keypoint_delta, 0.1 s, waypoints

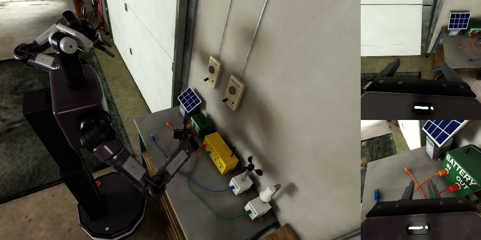R 71 987 849, -13 57 81, 99 1 15, 36. L -393 677 1218, 58 77 25, 35 4 -94, 110. Base. Camera 1909, 5 73 69, 100 -7 0

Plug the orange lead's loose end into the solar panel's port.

R487506547475500488472499503 L500500500500500501500500501 B500500500
